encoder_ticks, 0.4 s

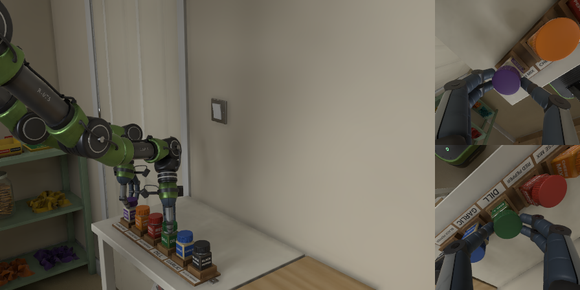R joints -20 38 38 -19 -100 -37, 614 -46 951, 10 14 -99, 52 84 17, 39, tips 0 -29 145, 12 28 146, -12 28 146. L joints 1 30 52 19 -105 39, 614 211 949, 15 11 -98, -77 -62 -18, 39, tips 0 28 144, 12 -28 146, -12 -28 146. Torso joints 832. Base. Camera -119 -1217 1596, 60 75 -27, 78 -62 -1
1816,2481,2480,1834,911,1630,39,0,-29,145,12,28,146,-12,28,146,2059,2389,2639,2259,856,2488,39,0,28,144,12,-28,146,-12,-28,146,832,0,0,2048

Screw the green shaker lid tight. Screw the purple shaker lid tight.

1854,2510,2423,2174,888,2292,24,0,-15,142,12,17,143,-12,15,143,2025,2415,2592,1923,820,1791,24,0,15,141,12,-17,144,-12,-17,143,831,0,0,2048
